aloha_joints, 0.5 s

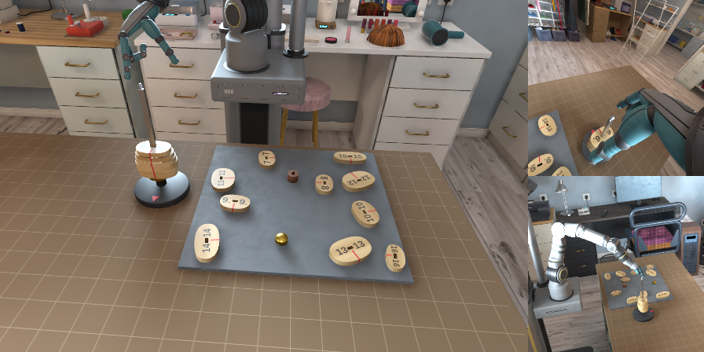R joints -49 15 -76 106 21 36 35, 515 -138 299, 29 33 -90, 49 -86 -16, 58, tips 12 -9 104, 13 86 105, 5 37 62. Torso joints 516. Base. Camera 1157 118 549, -79 -4 -62, -6 100 1
[-0.863, 0.260, -1.331, 1.844, 0.370, 0.629, 0.613, 0.72, 0.012, -0.009, 0.104, 0.013, 0.086, 0.105, 0.005, 0.037, 0.062, 0.516, 0.000, 0.000, 0.000]

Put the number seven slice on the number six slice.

[-0.513, 0.209, -0.989, 1.669, 0.631, 1.124, -0.289, 0.72, 0.012, -0.008, 0.104, 0.013, 0.087, 0.104, 0.005, 0.037, 0.062, 0.516, 0.000, 0.000, 0.000]
